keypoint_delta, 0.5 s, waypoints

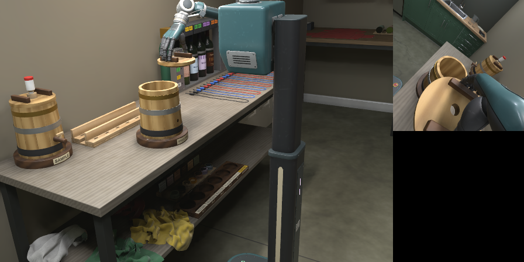R -102 359 1773, 0 100 -1, -56 -1 -83, 96, tips 15 -21 118, 21 106 123, 5 105 125, -12 105 122, -28 100 105. Base. Camera 676, -2 37 93, 100 4 0

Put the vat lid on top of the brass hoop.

R431500400500500499496500501t498512503i500487503m500486501r500495501 B500500500
